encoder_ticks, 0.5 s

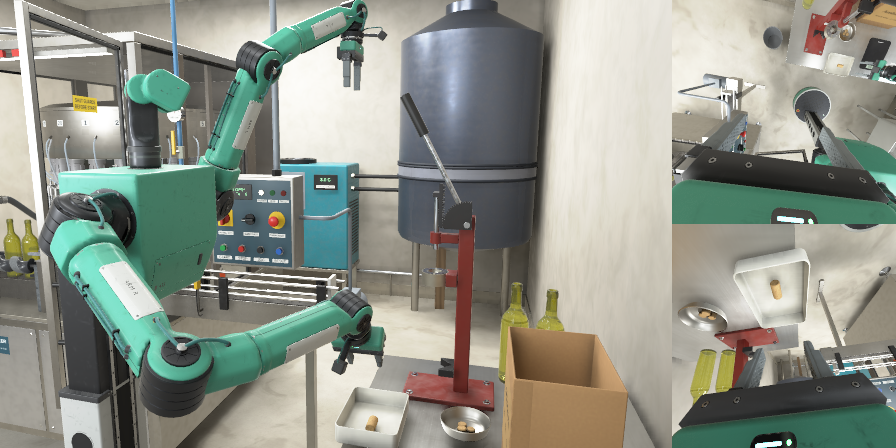R joints 60 27 -74 93 -97 58 -34, 583 40 205, 1 64 -77, -100 -1 -2, 57. L joints 156 -3 109 57 26 115 122, 425 521 867, 0 0 -100, 0 -100 0, 110. Torso joints 879. Camera 832 -1041 714, -28 95 -17, 96 28 0
2726,2351,1207,3110,945,2706,1661,57,3826,2015,3286,2698,2344,3357,3438,110,879

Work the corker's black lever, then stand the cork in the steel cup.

2650,2322,1173,3007,921,2645,1570,57,3826,2015,3286,2698,2344,3357,3438,110,879
